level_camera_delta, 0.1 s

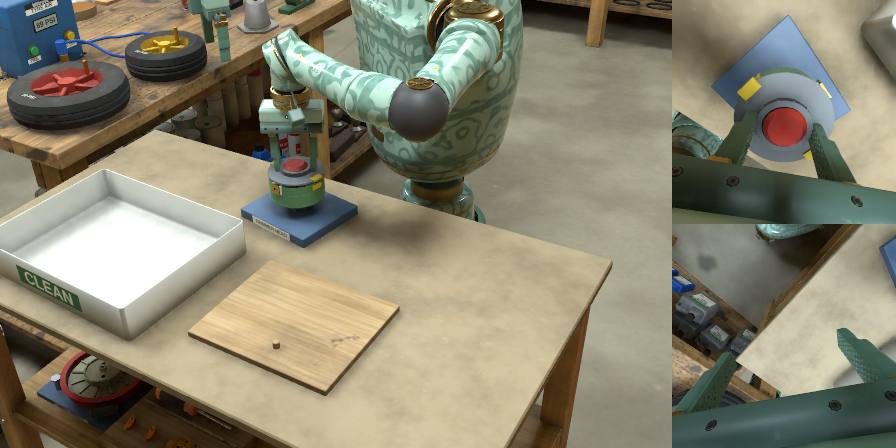R -272 585 1575, 0 100 0, 40 0 -92, 110. L -105 710 1286, -1 100 -1, -100 -1 7, 56. Base. Camera 826, -2 55 83, 100 4 0

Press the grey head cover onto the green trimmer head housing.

R500500500 L500501500500503500490 B500500500
